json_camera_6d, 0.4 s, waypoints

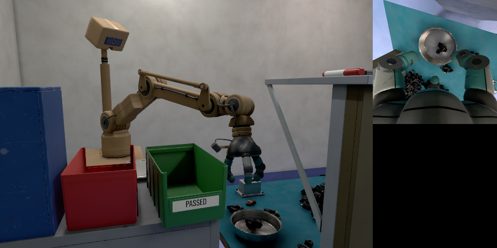R 178 160 780, 5 99 -12, 7 12 99, 68, tips 0 -45 119, 38 22 119, -38 22 119. Camera 453, -1 -99 -15
{"arm": {"position": [0.178, 0.160, 0.780], "rotation": [-0.996, 0.062, 0.062, 0.069, 0.121, 0.990], "gripper": 0.068, "thumb": [0.000, -0.045, 0.119], "index": [0.038, 0.022, 0.119], "middle": [-0.038, 0.022, 0.119]}}

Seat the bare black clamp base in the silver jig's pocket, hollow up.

{"arm": {"position": [0.186, 0.240, 0.785], "rotation": [-0.973, 0.044, -0.228, -0.218, 0.162, 0.962], "gripper": 0.068, "thumb": [0.000, -0.045, 0.119], "index": [0.039, 0.022, 0.119], "middle": [-0.038, 0.022, 0.119]}}
